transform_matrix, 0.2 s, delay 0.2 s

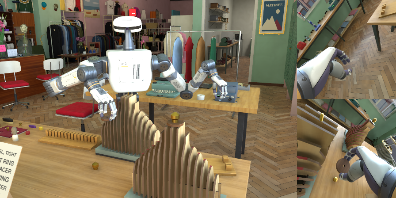R 626 -192 246, 1 1 -100, 78 63 2, 51, tips 15 10 124, 23 76 125, 7 75 125, -10 42 56, -22 41 51. L 284 546 207, 0 0 -100, -88 -47 0, 23, tips 15 -28 124, 23 -66 126, 6 -66 125, -10 -40 66, -22 -39 60. Base. Camera 1807 -250 637, -94 20 -26, 21 98 -1
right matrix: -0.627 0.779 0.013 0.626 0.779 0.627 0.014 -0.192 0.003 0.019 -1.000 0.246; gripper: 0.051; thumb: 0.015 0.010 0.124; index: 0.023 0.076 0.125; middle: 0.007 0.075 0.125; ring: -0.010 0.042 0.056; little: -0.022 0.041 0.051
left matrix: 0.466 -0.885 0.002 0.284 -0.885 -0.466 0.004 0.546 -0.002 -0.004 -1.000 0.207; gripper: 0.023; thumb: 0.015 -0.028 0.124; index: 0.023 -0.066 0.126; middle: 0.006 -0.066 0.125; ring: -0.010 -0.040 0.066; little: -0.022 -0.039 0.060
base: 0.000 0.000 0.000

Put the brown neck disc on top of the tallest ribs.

right matrix: -0.628 0.778 0.009 0.612 0.778 0.628 0.015 -0.159 0.006 0.016 -1.000 0.339; gripper: 0.036; thumb: 0.016 0.023 0.124; index: 0.023 0.070 0.124; middle: 0.007 0.069 0.124; little: -0.021 0.041 0.052
left thumb: 0.015 -0.027 0.125; ring: -0.010 -0.040 0.067; little: -0.021 -0.039 0.060
